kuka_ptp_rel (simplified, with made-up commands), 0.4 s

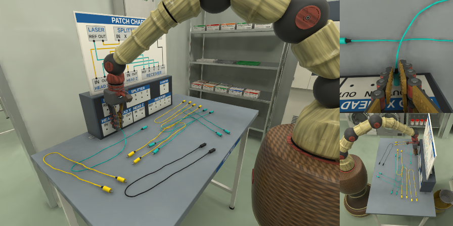R joints -5 40 19 67 -4 46 22, 793 56 54, 15 -4 -99, 25 97 0, 12. Torso joints 204. Base. Camera 294 605 418, 36 -84 -40, -92 -39 -2

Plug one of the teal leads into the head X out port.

GRIP(24.7)
